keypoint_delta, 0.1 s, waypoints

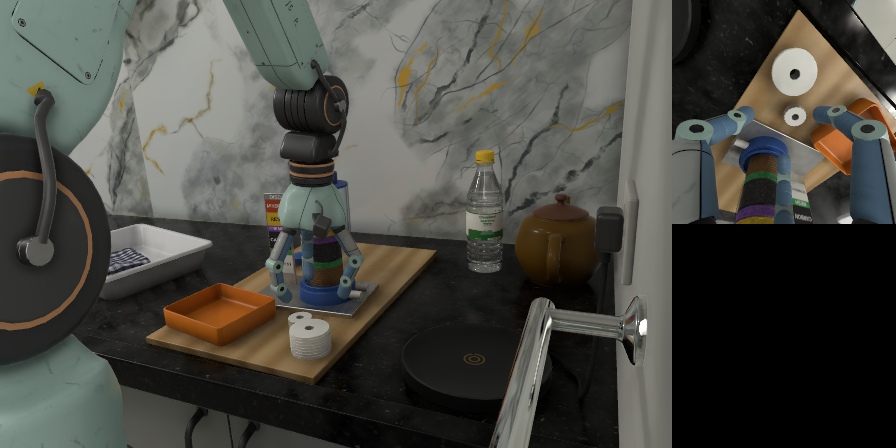R -54 288 698, -8 100 3, -94 -9 34, 75, tips 0 -46 147, 39 22 146, -39 22 146. Base. Camera 369, -2 28 96, 100 7 0

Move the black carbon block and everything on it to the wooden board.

R571482495479506504477486516t500499500i501501500m499501500 B500500500
